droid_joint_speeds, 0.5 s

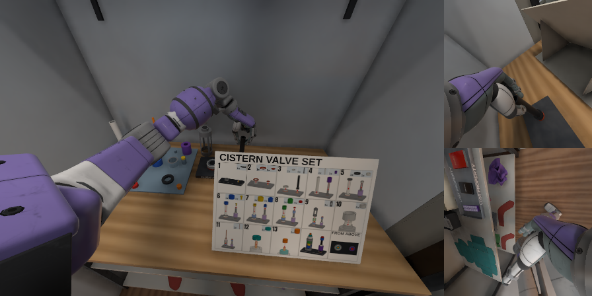R joints -22 30 -9 104 -101 43 -116, 140 -107 677, 11 99 -12, 17 -14 -97, 96, tips 15 -12 123, 21 106 124, 4 106 125, -13 107 122. L joints 88 41 -39 65 85 -83 -48, 611 264 992, 0 -1 -100, -50 87 -1, 17, tips 16 -29 124, 23 -61 125, 6 -61 125, -10 -42 57. Torso joints 440. Base. Head 35 37. Camera 154 50 1337, 65 45 -61, 57 -82 0

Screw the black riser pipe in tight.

[0.00, 0.00, 0.00, 0.00, 0.00, 0.00, 0.00, 0.00, 0.000, 0.000, 0.000, 0.000, 0.000, 0.000, 0.000, 0.000, 0.000, 0.000, 0.000, 0.000, -0.20, 0.14, -0.12, 0.88, -1.28, 0.06, 2.60, 0.73, -0.002, 0.005, 0.000, 0.000, -0.010, 0.000, 0.000, -0.008, 0.000, 0.000, 0.002, 0.016, 0.000, 0.000, 0.000, 0.000, 0.00, 0.00]
